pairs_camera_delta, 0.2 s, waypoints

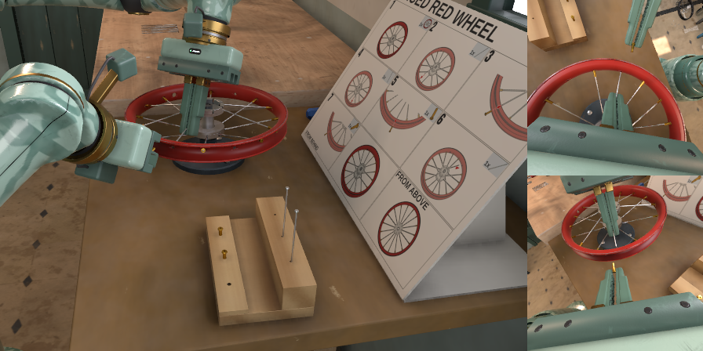R -156 -24 684, 25 16 95, 94 20 -28, 5. L -108 -71 770, -18 98 9, -94 -20 28, 0. Base. Camera 406, 3 -86 -50

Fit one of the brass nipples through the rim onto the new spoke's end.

R: position x=+5 y=+2 z=+7 rotation rx=+0.0 ry=+0.0 rz=-0.1 grip=-5 | L: position x=-1 y=+2 z=+0 rotation rx=+1.7 ry=+0.4 rz=-0.7 grip=-1 | base forward=+0 left=+0 turn_left=+0.0
